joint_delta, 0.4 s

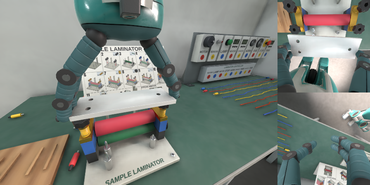R joints 118 98 -108 114 107 -79 -101, 383 -384 230, 1 1 -100, -71 70 0, 34, tips 0 -26 145, 12 25 147, -12 25 147. L joints 97 39 -71 118 -86 91 25, 330 17 189, 1 1 -100, 28 -96 -1, 126, tips 0 86 139, 12 -84 141, -12 -84 141. Torso joints 481. Base. Head 0 26. Camera 200 -1 267, 90 0 -44, 0 -100 0

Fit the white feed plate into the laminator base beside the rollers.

R502503502501500498500501t500500500i500500500m500500500 L466468443501429454553500t500482508i500515506m500515506 T499 B500500500 E500500
